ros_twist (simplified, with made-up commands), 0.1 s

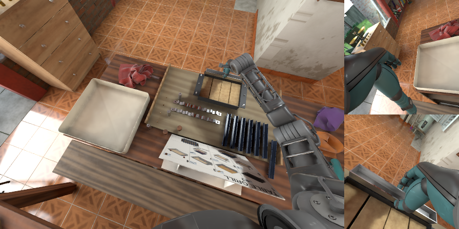R 640 -471 932, 1 -1 -100, 84 -54 1, 23, tips 15 29 124, 24 66 125, 7 66 125, -10 42 56. L 422 477 1227, 0 0 -100, -100 0 0, 96, tips 15 12 123, 21 -106 124, 4 -106 125, -13 -107 122. Base. Head -15 68. Camera 215 -15 1561, 36 -10 -93, -26 -97 0

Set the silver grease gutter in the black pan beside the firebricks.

right_twist: {linear: {x: -0.003, y: -0.004, z: -0.018}, angular: {x: 0.00, y: 0.00, z: 0.00}}
right_gripper: {position: 0.008}
right_thumb: {thumb_x: 0.000, thumb_y: 0.000, thumb_z: 0.000}
right_index: {index_x: 0.000, index_y: 0.000, index_z: 0.000}
right_middle: {middle_x: 0.000, middle_y: 0.000, middle_z: 0.000}
right_ring: {ring_x: 0.000, ring_y: 0.000, ring_z: 0.000}
left_twist: {linear: {x: 0.000, y: 0.000, z: 0.000}, angular: {x: 0.00, y: 0.00, z: 0.00}}
left_gripper: {position: 0.096}
left_thumb: {thumb_x: 0.000, thumb_y: 0.000, thumb_z: 0.000}
left_index: {index_x: 0.000, index_y: 0.000, index_z: 0.000}
left_middle: {middle_x: 0.000, middle_y: 0.000, middle_z: 0.000}
left_ring: {ring_x: 0.000, ring_y: 0.000, ring_z: 0.000}
cmd_vel: {linear: {x: 0.000, y: 0.000}, angular: {z: 0.00}}
head: {pan: 0.00, tilt: 0.00}
